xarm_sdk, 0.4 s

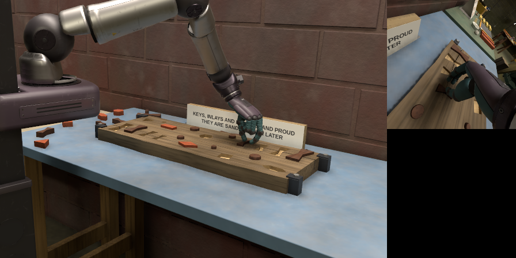R 623 -178 65, 1 1 -100, 23 -97 -1, 14, tips 14 34 124, 23 63 126, 7 62 125, -10 40 66, -22 39 59. Base. Camera -400 -976 444, 67 69 -27, 72 -69 3
arm.set_servo_cartesian([622.5, -177.8, 64.7, -179.4, -0.8, 13.6])
arm.set_gripper_position(121)
arm.move_thumb(14.3, 33.8, 123.5)
arm.move_index(23.3, 62.6, 125.7)
arm.move_middle(6.5, 62.3, 125.4)
arm.move_ring(-9.8, 40.4, 65.6)
arm.move_little(-21.5, 38.8, 58.9)
base.move(0.0, 0.0, 0.0)

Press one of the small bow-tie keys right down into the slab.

arm.set_servo_cartesian([618.1, -143.4, 79.6, -179.9, 0.0, 17.6])
arm.set_gripper_position(267)
arm.move_thumb(16.4, 20.3, 125.6)
arm.move_index(23.3, 65.6, 125.7)
arm.move_middle(6.5, 65.3, 125.4)
arm.move_ring(-9.8, 40.4, 65.0)
arm.move_little(-21.5, 38.8, 59.9)
base.move(0.0, -0.1, -0.1)
